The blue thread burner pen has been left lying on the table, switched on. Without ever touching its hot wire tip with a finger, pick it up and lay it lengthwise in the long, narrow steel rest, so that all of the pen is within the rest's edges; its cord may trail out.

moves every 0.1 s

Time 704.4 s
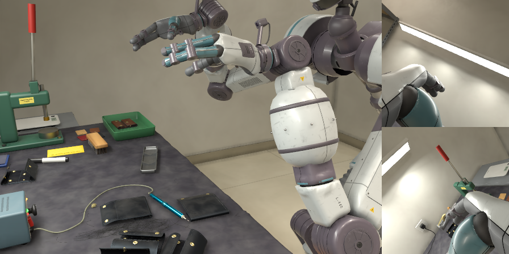C518 R468528562459532414414519548119t521486652i530630654m506630655e532589673 L494533465407530518530540587119t521513652i530370654m506370654e584633440

hold
Ri499500500m500498500
Ri497500500m500476498
Ri494500500m501446482
Ri493500499m502434454
Rm502453449
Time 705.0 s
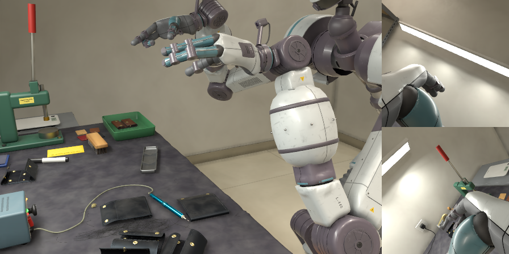C518 R468528562459532414414518548089t521486652i523627654m507565622e532589673 L494533465407531518530540587119t521513652i530370654m506370654e584633440

Rm502480464
hold
Rm500498492
Ri499499500m500500494
R498504495500501498500t500503501i499496500m500500496
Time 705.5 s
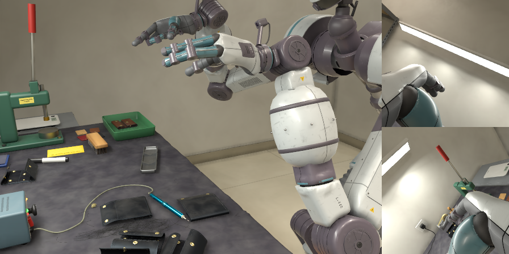C518 R468529562459532415414519548082t521486652i521623655m508555594e532589673 L494533465407530518530540587119t521513652i530370654m506370654e584633440

R496510486500503496500t500507501i500493500
R493516478501505493500t500510501i500493499
R492521472502507491500t500511501i500493499e468490476
R491525468502508489500t500510500i500493499e461499461
R490528463501510487500t500510500i500492500e458504450
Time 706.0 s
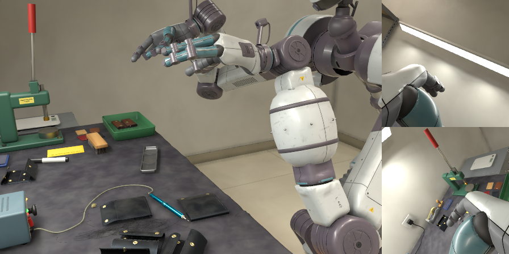C518 R464540548455541421425531558060t522502654i521610655m508555593e518585663 L494533465407531518530540587119t521513652i530370654m506370654e584633440

R490530461501511486500t500511500i500490496e460493453
R493530460502510486500t500509498i501490490e465480462
R494530463503510486500t500510492i502490485e469474468
R495529465503511485500t502510486i503491485e470472467
R496529466502511485500t502510482i502491490e474476465
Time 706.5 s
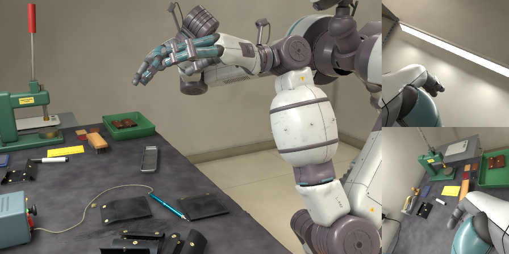C518 R460557528452556432449545573034t523519643i524592637m508555593e500576641 L494533465407531518530540587119t521513652i530370654m506370654e584633440

R497528467502510485500t502507487i502491496e477474468
R499527469502510485500t501507493e480467472
R501526471502510485500t500508498i501495500e482466473
R502524473502510485500t499510500i500495500e485470471
R502524474502511485500t500507500e486477469
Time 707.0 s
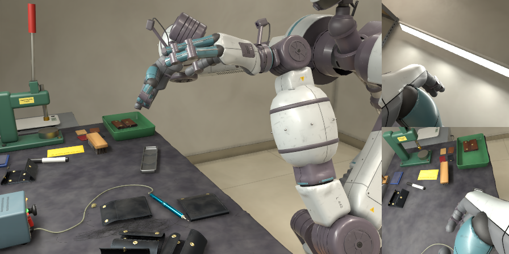C518 R461572512456571444479552583016t524532633i526582635m508554593e489560624 L494533465407530518530540587119t521513652i530370654m506370654e585633440

R503522474502511485500t500502500i500497500e488482468
R504522475502510485500t501500500e490484469
R505520476502510485500t500501500e492481472
R507520478502510485500t500499500e493479474
R508517479501510485500t500502499i500497499m500500498e495481476
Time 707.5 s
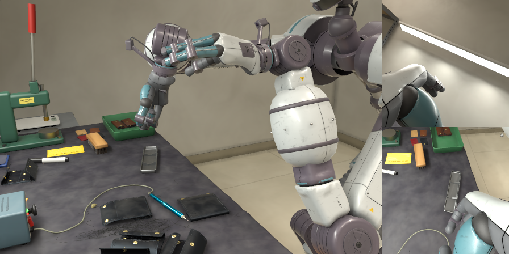C518 R465584499467583455511550586014t524534633i526580635m508554593e484550608 L494533465407531518530540587119t521513652i530370654m506370654e584633440

R508517480501510485500t500501500i500499500m500500499e496487476
R508515481502510485500t500501500e497489477
R509515482502510485500t500504499i500497499m500500498e497491476
R510513483501510486500t500502500i500501500m500500501e498491479
R511512484501511486500e499491482
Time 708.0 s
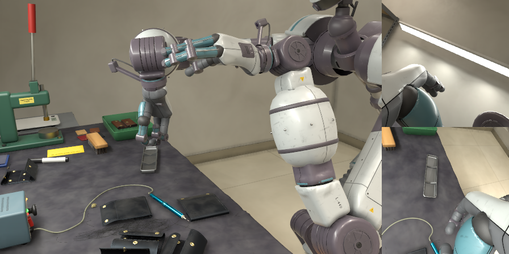C518 R470593490483592464541540582009t524537633i526579635m508554592e483544595 L494533465407531518530540587119t521513652i530370654m506370654e584633440

R511509486501511486500e499490481
R512509486502510485500e500492484
R511508487502510485500e500493485
R511507488501510485500e500493487
R512507490501511486500e500498490
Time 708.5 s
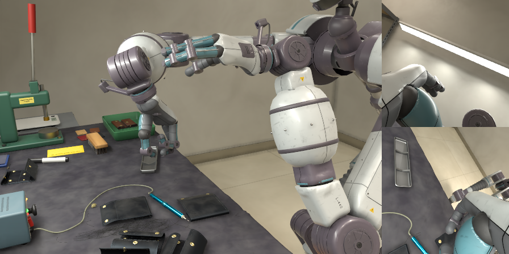C518 R478597483502595469565522572010t524537633i526580635m508554593e483539586 L494533465407531518530540587119t521513652i530370654m506370654e584633440

R512504491501511486500e500505491
R512504492501510486500
R511503493501509487500
R509502495501508489500
R507500496501506491500
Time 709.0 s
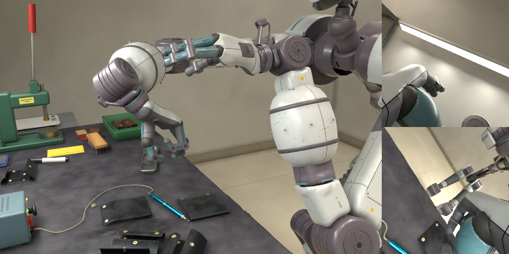C518 R484599479517594470580505560010t524537633i526580635m508554593e483544582 L494533465407531518530540587119t521513652i530370654m506370654e584633440

R505499498500504494500
R502500499
hold
R500501500500500500500
hold
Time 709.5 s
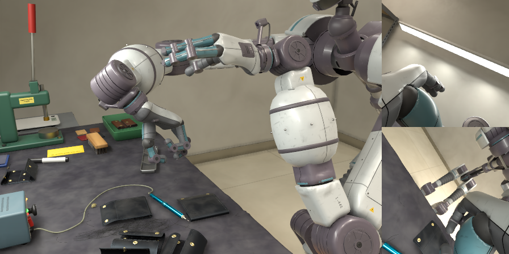C518 R485599479521593470582500557010t524537633i526580635m508554593e483545582 L494533465407530518530540587119t521513652i530370654m506370654e584633440

R497504498
R493513493
R490526488500501500500
R489538487
R491542490500501500500
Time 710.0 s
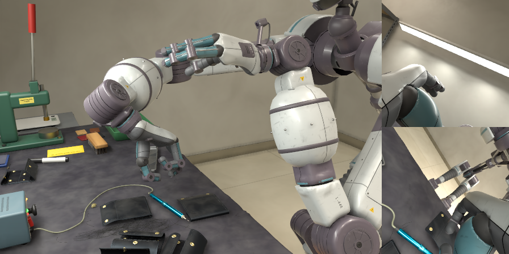C518 R481612474522593470582499557010t524537633i526580635m508554593e483551576 L494533465407531518530540587119t521513652i530370654m506370654e584633440

R495538495
R498530498
R499523500e501507499
R500518500
R500513500
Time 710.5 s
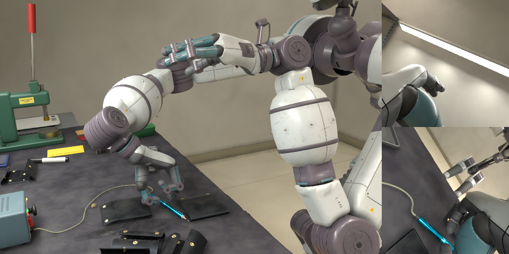C518 R480625473521593470583499556010t524537633i526580635m508554593e484558573 L494533465407531518530540587119t521513652i530370654m506370654e584633440

R500510501
R500506501
R500504500
hold
Rt501500500
hold
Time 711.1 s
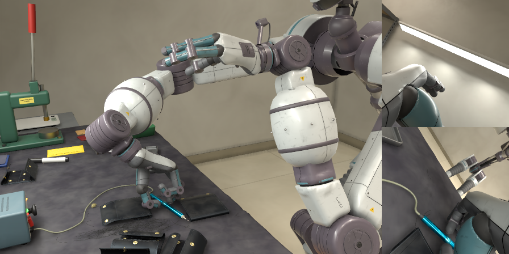C518 R480628473520593469583501556010t524537633i526580635m508554593e485559573 L494533465407530518530540587119t521513652i530370654m506370654e584633440

Rt501499501
R500503500t501502501i500497501
R500504500t500504500i500496500
Rt501505500i501495500
Ri501495500
Ri500495500
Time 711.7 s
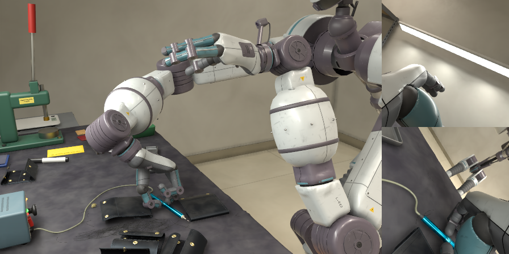C518 R480628473520593469583501556005t523540634i527575635m508554593e485559574 L494533465407530518530540587119t521513652i530370654m506370654e584633440

Rt501503500i500495501
Rt501504500i500496501
R500504500t501504500i500496501
Rt501501499i500498500
Rt501502498i500498499m500500499
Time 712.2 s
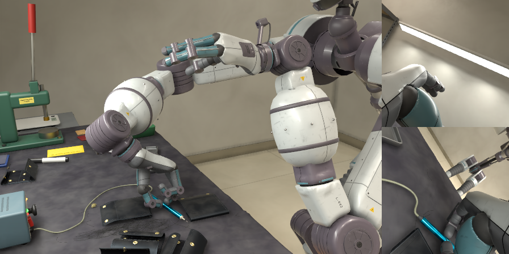C518 R480628473521593469583500556000t523542634i527570635m508554593e485559573 L494533465407530518530540587119t521513652i530370654m506370654e584633440

Rt501504497i501496497m500500496
Rt501507497i501494497
Rm500500496
Rm500500496
Rm500500496
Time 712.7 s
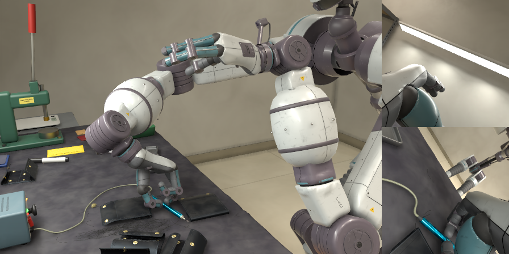C518 R480628473520593469583500556000t523542633i527570635m509555587e485559573 L494533465407530518530540587119t521513652i530370654m506370654e584633440

R499501500
R500497500m500500496
R500492500
R500487500t502505498i501495498m500500496
R500482500t501503499i500497499m500500497
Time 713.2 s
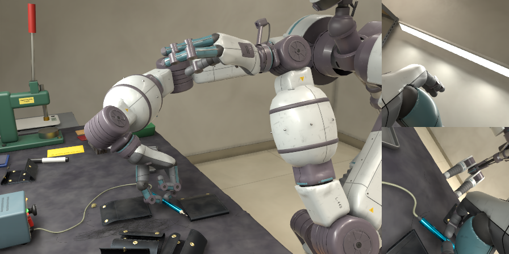C518 R480624473521593469583500556000t524543633i527570635m509555581e484558574 L494533465407530518530540587119t521513652i530370654m506370654e584633440

R500479501m500501498
R499479502500496500500m500501500
R499482503500490500500i501497498
R499483504500484500500e500479487
R499484505501480500500m500500501e501467484
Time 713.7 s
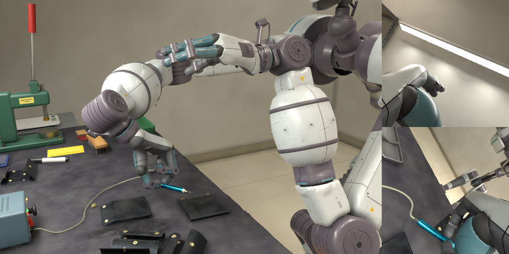C518 R480613475526593473571500570000t524543633i528570635m509556581e484551572 L494533465407530518530540587119t521513652i530370654m506370654e584633440

R499484507501479500500i501496498e501463482
R498487509501479500500t501504499i501495498m500500499e503461486
R497487512500479500500t501505498i501495497e503462488
R497488513500478500500i501494497m500500498e505461490
R497490515501478500500t501506497e506463491
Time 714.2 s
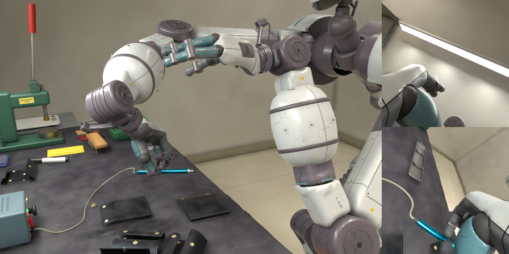C518 R479606482535593485538501593000t524543633i528569635m509556579e485530565 L494533465407530518530540587119t521513652i530370654m506370654e585633440

R497490516501478501500e507462493
R496492519501479501500t501507497i501493496e508462496
R494492522501479500500e507467501
R494494524501478500500e504478509
R494494524500478500500e501485513
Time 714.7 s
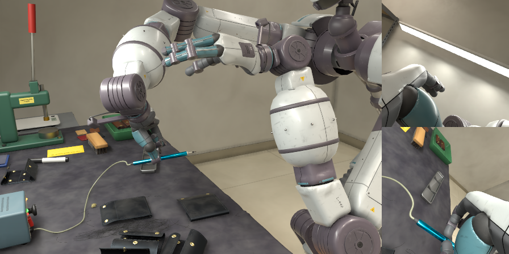C518 R476602494537593501497500600000t524543633i528569635m509556579e489513565 L494533465407530518530540587119t521513652i530370654m506370654e585633440

R494497526500479500500
R493496527500479501500
R494498529501479501500
R494499530501478500500
R493501531500478500500e502487527
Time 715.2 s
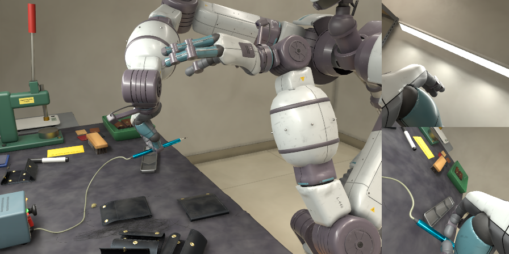C518 R473601508535593514461500592000t524543633i528569635m509556579e488507577 L494533465407530519530540587119t521513652i530370654m506370654e585633440

R492501532500479500500e502489529
R493501532500479500500e502492532
R493503532500479501500
R493504532500479501500e502500538
R493505531500479500500e502504539
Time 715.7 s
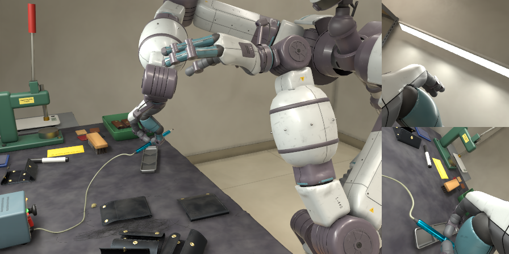C518 R468603528525593528425500566000t524543633i528569635m509556579e489503596 L494533465407530519530540587119t521513652i530370654m506370654e584633440

R493507530500479500500e504501538
R493507528500478500500
R494507526500478500500
R495509525500479500500e505517542
R495511521500479501500e504530548
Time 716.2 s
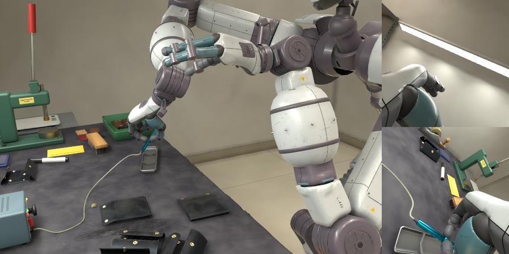C518 R463607543512593536405500531000t524543633i528569635m509556579e492506618 L494533465407530519530540587119t521513652i530370654m506370654e585633440

R495512519499479501500e507528545
R497511514499480500500e508524538
R499510509500482500500e507523532
R499509506500486500500e506517523
R499508503500489500500
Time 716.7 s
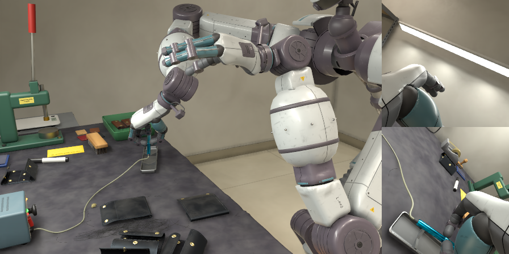C518 R461613549499593538400500498000t524543633i528569635m509556579e495519637 L494533465407530518530540587119t521513652i530370654m506370654e585633440

R500505501499493500500t500505499i500494497m500500499
Rt500503500i500496498
Rm500500501
Rm500500502
Rm500500503
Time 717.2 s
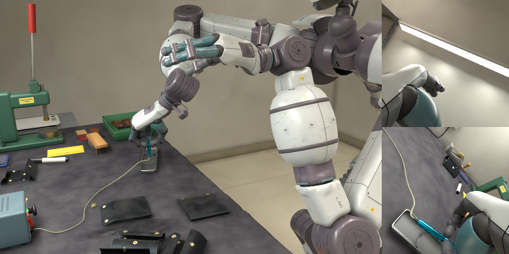C518 R461614549498593537400500494000t524543634i527569636m509556580e496520639 L494533465407531518530540587119t521513652i530370654m506370654e585633440

R499503500499501500500
R500508500496501500500
R500513500493501499500
R500517500490502499500
R500516500491502499500
